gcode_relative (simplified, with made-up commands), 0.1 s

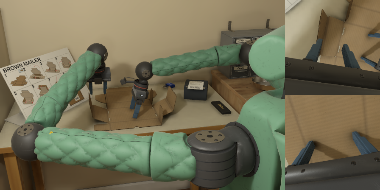R 797 165 17, 7 27 -96, 97 -26 0, 94. L 831 324 139, 34 -6 -94, -26 -97 -3, 50. Camera -533 713 698, 84 -38 -38, -42 -91 -2

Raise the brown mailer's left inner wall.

T1 G91 G1 X-0.1 Y0.3 Z-0.1 A0.0 B0.0 C0.0 S94.6
T2 G91 G1 X-19.3 Y7.5 Z0.6 A-1.5 B0.4 C0.0 S49.7
